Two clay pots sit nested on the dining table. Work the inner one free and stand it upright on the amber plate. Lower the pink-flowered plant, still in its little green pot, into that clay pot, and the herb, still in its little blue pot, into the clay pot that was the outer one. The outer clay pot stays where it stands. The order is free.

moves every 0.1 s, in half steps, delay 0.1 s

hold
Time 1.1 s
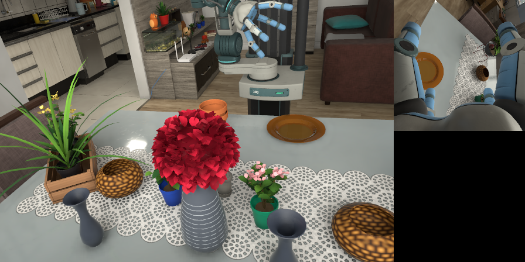C530 R558560517573550453449495414161t500407658i593500658m500593658r407500658e522525606

Ri503500499r497500499
Ri511500495r489500495
Ri518500490r482500490
Ri521500487r479500487
hold
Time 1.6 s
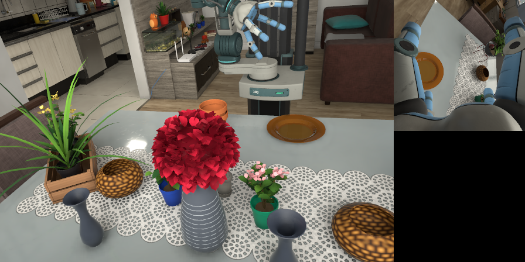C530 R558560517573550453449495414161t500407658i605500652m500593658r395500652e522525606

Ri513500491r487500491
Ri508500493r492500493
Ri507500494r493500494
Rt500501500m500499500
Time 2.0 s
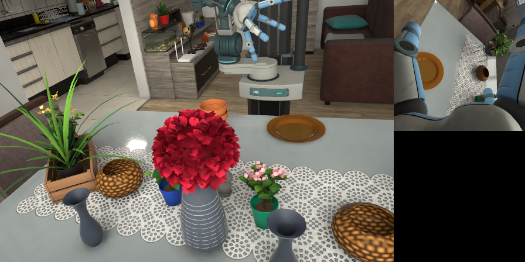C530 R558560517573550453449495414161t500407658i621500641m500593658r379500641e522525606

R496502502500502500500t500505500m500495500
R492506501503506501500
R481514502505512502500t500504500m500496500
R470522502510520502500t500504500m500496500
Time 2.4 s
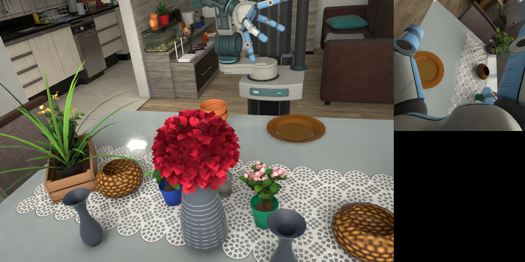C530 R557561517572551452446496416158t500411658i624500639m500589658r376500639e522525607

R461528506512528503500t500507502i499500501m500489503r501500501
R455534507513532505500t500501500i500500499m500499500r500500499
R450536507513534505500t500509502i499500501m500486503r501500501
R449536508515534504500t500498499i501500499m500503499r499500499
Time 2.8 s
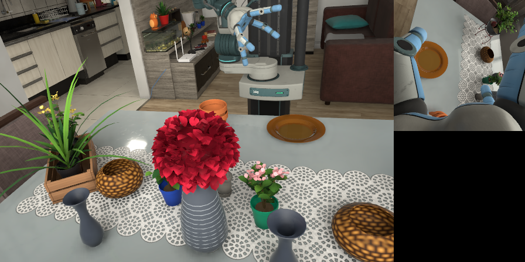C530 R548568518560557443430501428148t500416659i623500639m500583659r377500639e525525614

R450536507516536506500t500506501i497500502m500490502r503500502
R452536506516536506500t500495498i501500499m500507497r499500499
R450536507516534506500
R450536505516534506500
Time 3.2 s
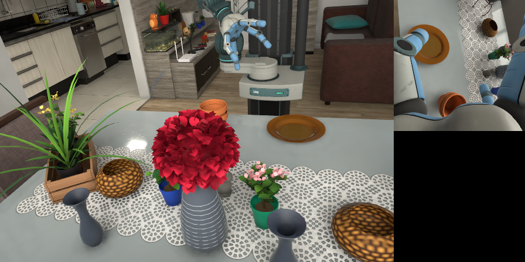C530 R537576519542565437414506449143t500418658i622500639m500579659r378500639e530525622

R450536505513536505500
R451536504513536505500
R450536507516534506500
R451536504516534506500
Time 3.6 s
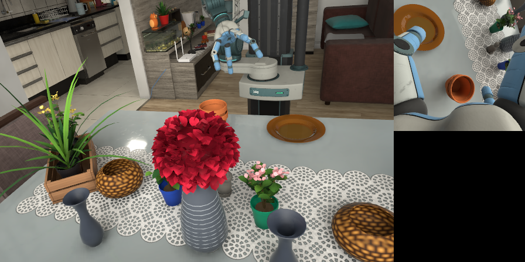C530 R527583520526572435405507470151t500415657i624500638m500585657r376500638e532526627

R451536504514536507500
R451536504516536506500
R451536504516534506500
R451536502515534504500
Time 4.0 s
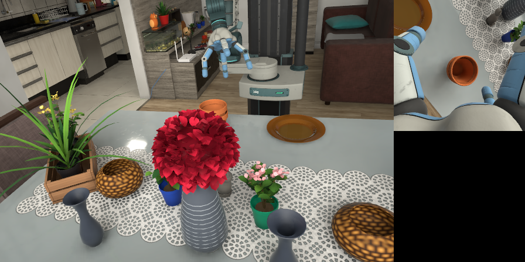C530 R515592521505580441400506499152t500415657i624500638m500585657r376500638e531526628

R453534503513532505500
R458530504511530506500
R469524503509524505500
R478516501508516503500
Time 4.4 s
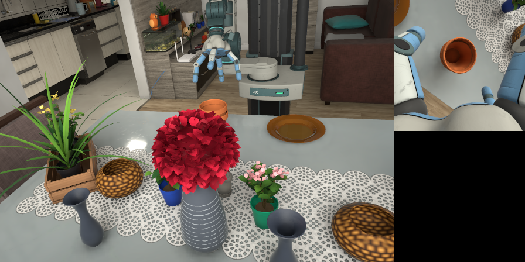C530 R505599522490585449403502522152t500415657i624500638m500585657r376500638e529526624

R489508500505508502500
hold
hold
hold
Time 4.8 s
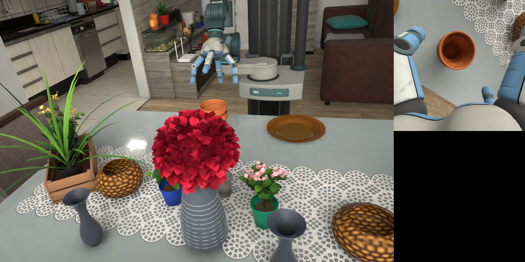C530 R502601523487587452404500527152t500415657i624500638m500585657r376500638e528526622

R501502497t500502500m500498500
R499510494t500512500m500487500
R498522490t500508501m500495501
R494544481t500508501i497500502m500487502r503500502
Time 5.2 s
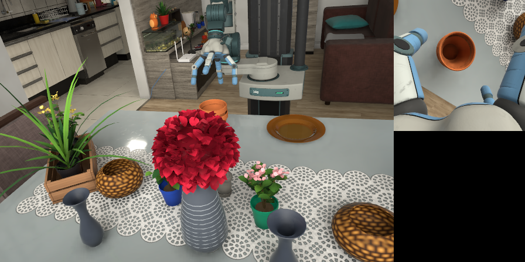C530 R502602522487587452404500527139t500422658i624500638m500579657r376500638e527526621

R493560475t500504500i500500501m500496500r500500501
R492562473498500501500
R493554475t500500499m500502499
R495546478t500511500i497500503m500483500r503500503
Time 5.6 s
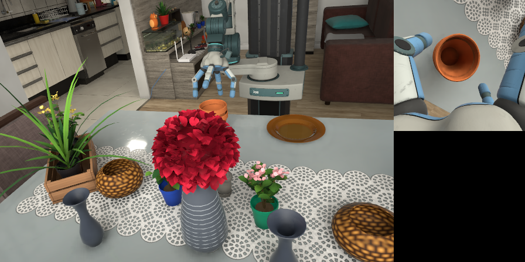C530 R501614517486587452404500527127t500427658i624500638m500573658r376500638e525525612

R495544480t500501500i500500499m500499500r500500499
R495536485t500508500i499500501m500487500r501500501
R496526486t500495500i502500498m500507499r498500498
Ri501500499r499500499
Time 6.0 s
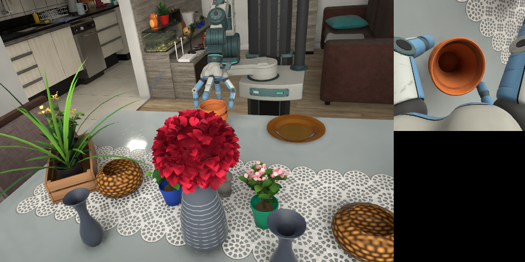C530 R500622513486586452404500527113t500433658i623500639m500565658r377500639e523525603

R499504498
hold
hold
Rt500504500m500495500
hold
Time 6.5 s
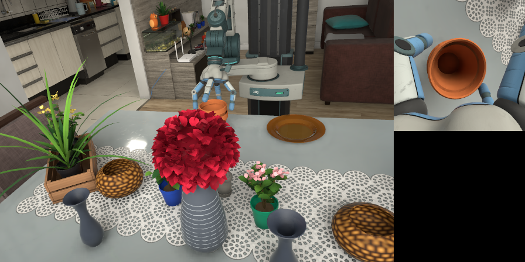C530 R500624512486586451404500527125t500428658i624500638m500572657r376500638e523525601

Rm500495500
Rt500504500m500495500
Rt500504500m500495500
Rt500504500m500495500
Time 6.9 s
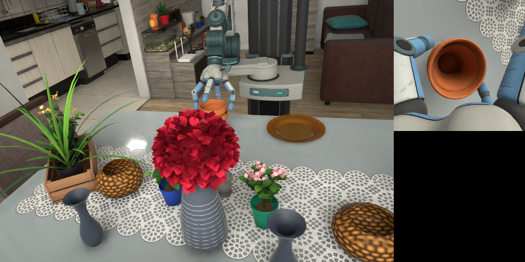C530 R500623512486586451404500527115t500432658i624500638m500567657r376500638e523525601

Rt500504500m500495500
Rt500504500m500495500
Rt500504500m500499500
Rt500501500m500497500
Rt500504500i497500503m500491500r503500503
Rt500507499i493500506m500485499r507500506
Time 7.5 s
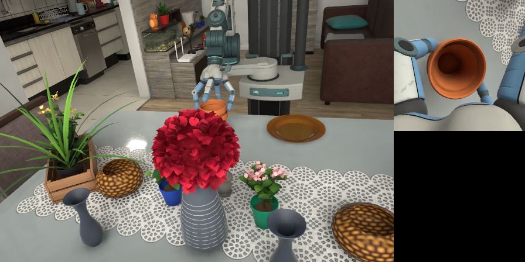C530 R500623512486586451404500527106t500438658i624500638m500563657r376500638e523525601

Rt500509499m500484499
Rt500510499i493500505m500484499r507500505
R502498499i493500505r507500505
R502492499i493500505r507500505
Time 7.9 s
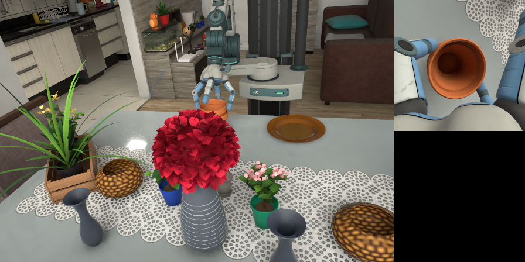C530 R499624512486586451404500527103t500439657i617500644m500561657r383500644e523525601

R500484500i493500505r507500505
R500476500500500500500i493500505r507500505
R500468500i493500504r507500504
R500456500i493500504r507500504
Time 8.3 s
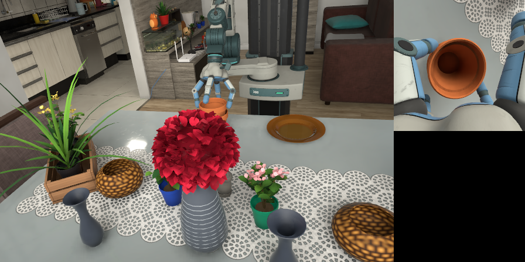C530 R500622512486586452404500527103t500439657i610500649m500561657r390500649e523525602

R500444500i494500504r506500504
R500440500i493500503r507500503
R500442500
R500456500i499500500r502500501
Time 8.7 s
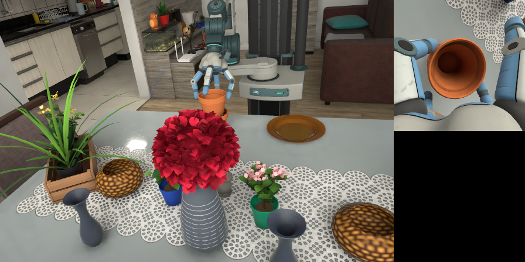C530 R500610512486586451404500527103t500439657i602500654m500561658r398500654e524525608

R500472500i498500501r502500501
R499486498
hold
hold
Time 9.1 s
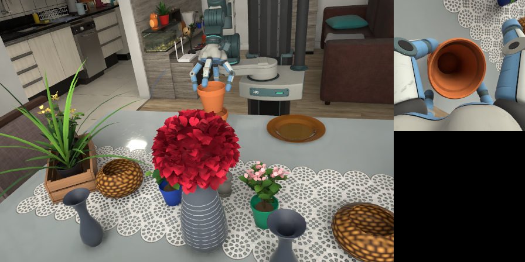C530 R500604512486586452404500527103t500439657i598500655m500561658r402500656e525525610

hold
R513496499501498502500
R525490497501496502500
R548484494500490500500
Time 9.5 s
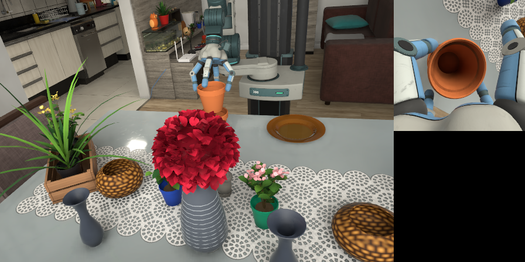C530 R500603512486587452404500527103t500439657i597500656m500561658r402500656e525525610

R570482490502486499500
R591484488502482499500
R604488486500480500500e493498494
R605496486500480500500
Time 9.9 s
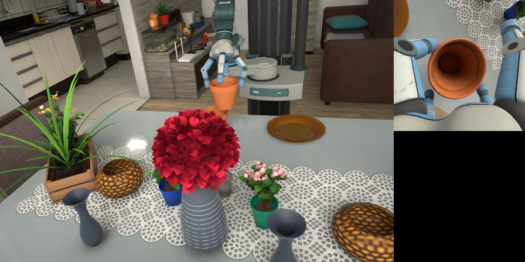C530 R514600510491587451402499518103t500439657i597500656m500561658r403500656e524525611

R606504487500480500500
R606514483499478498500
R605520486499478498500
R604526488500480500500
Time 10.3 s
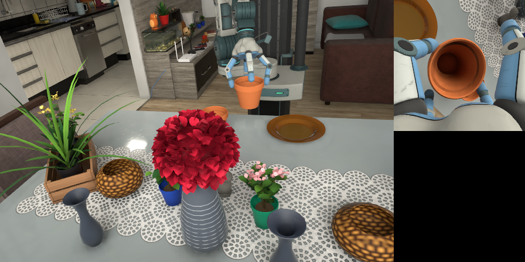C530 R534601507497587450400499505103t500439657i597500656m500561658r403500656e523525606

R604530486500480500500
R604534486502480499500
R599534486499480498500
R591540488499480498500
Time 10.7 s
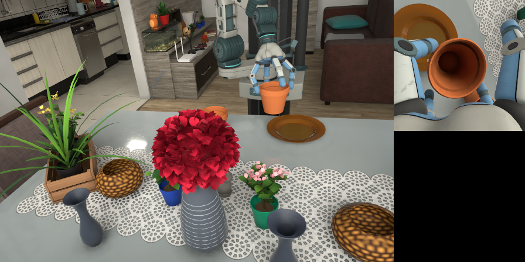C530 R557607504504587451401499490103t500439657i597500656m500561658r403500656e525525595

R579550491499484498500
R555558495499490498500
R531560497500494500500
R511548500500496500500
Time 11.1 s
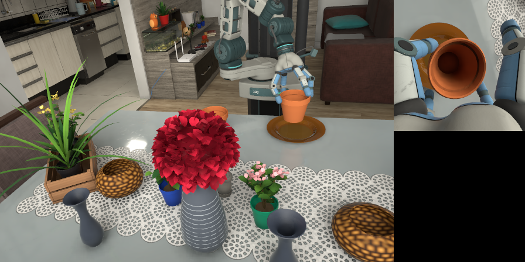C530 R577619502511587452403500477103t500439657i597500656m500561658r403500656e532526583

R500532500e516508491
R498514501
hold
R500500500
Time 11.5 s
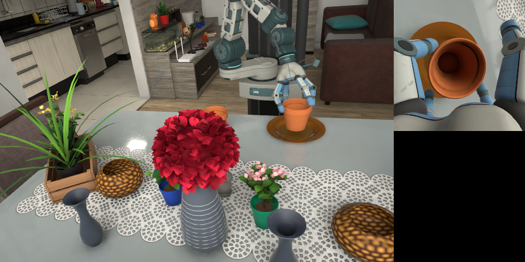C530 R578626501511587452403499476103t500439657i597500656m500561658r403500656e536527579

hold
hold
R498502501
R500506500
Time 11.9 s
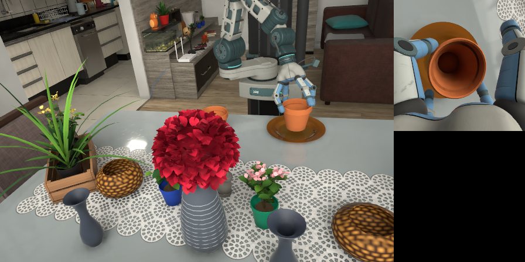C530 R578626501512587452403500476103t500439657i597500656m500561658r403500656e536527579

R500508500
R500508500
R500508500
R501508502499500498500
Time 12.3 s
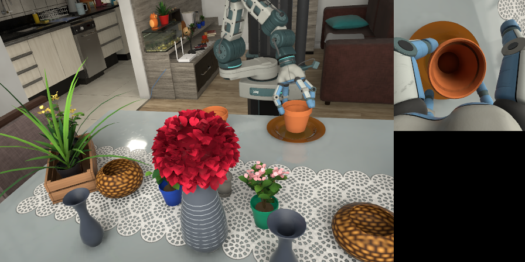C530 R578628501512587452403500476103t500439657i597500656m500561658r403500656e537528579

R501508502
R498510501
R500510500
R500510500
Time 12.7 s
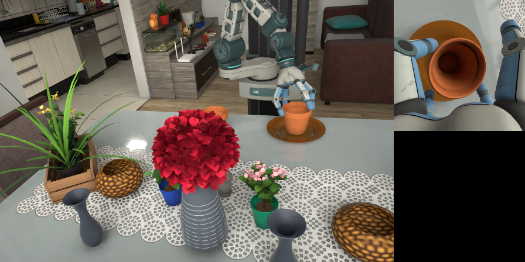C530 R578631501512587452403500476103t500439657i597500656m500561658r403500656e538528578

R500498500
hold
hold
hold
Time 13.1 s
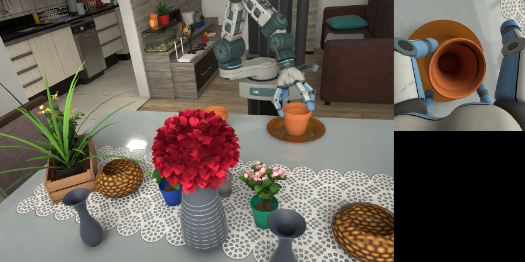C530 R578631501512587452403500476103t500439657i597500656m500561658r403500656e538528577

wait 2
Rt500504500i499500500m500491499r497500498
Rt500490500i502500499m500505500r495500497
Ri500500499m500506500
R499500503t500490499r494500497
Rt500497500i499500500m500506500r495500497
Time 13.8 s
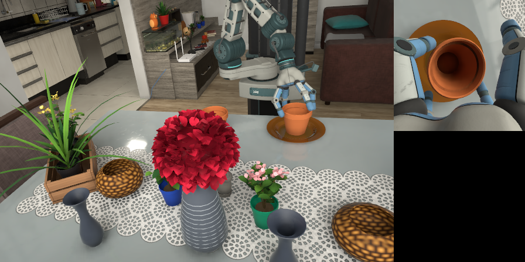C530 R578631501512587452403500476108t500435657i597500656m500562658r400500654e538528577

R500502500t500501500i497500501m500506499
Rt500503500i496500502m500506499
Rt500503500m500506499
Ri497500501m500505499
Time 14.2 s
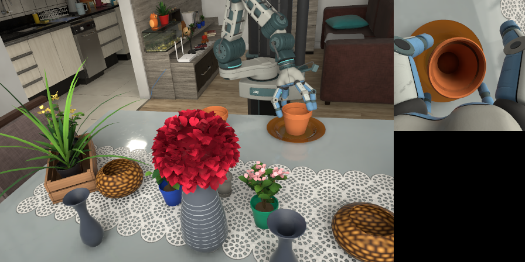C530 R578631501512587452403500476121t500429657i596500656m500569657r394500651e538528577

Rm500504500
Rm500503500
Ri499500500
Ri498500500m500502500
R500498500i495500501m500506500
R498488505i495500501
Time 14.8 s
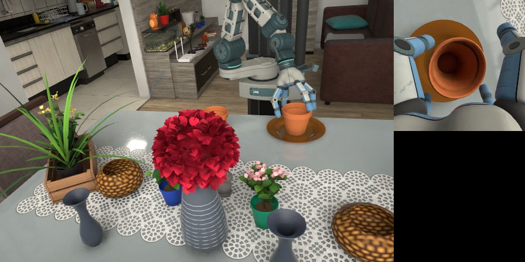C530 R578631501512587452403500476125t500432657i591500657m500576657r394500651e538528577

R496476511i494500501m500505500
R494454520i495500501m500505500
R492434526501498502500i495500501m500505500
R482416519500494511500i495500500m500505499
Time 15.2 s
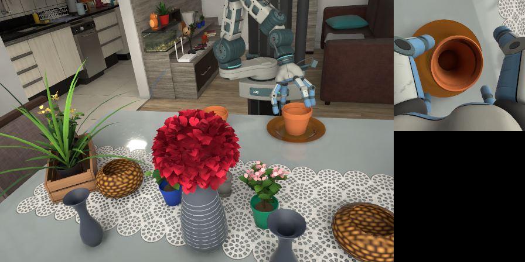C530 R577626504512587451403500476131t500432657i585500658m500582657r394500651e535527582

R470410502502490519500i495500500m500505499
R466426478503484525500i496500500m500505499
R467452456504482529500i495500500m500504500
R471474436503482531500i495500500m500504500
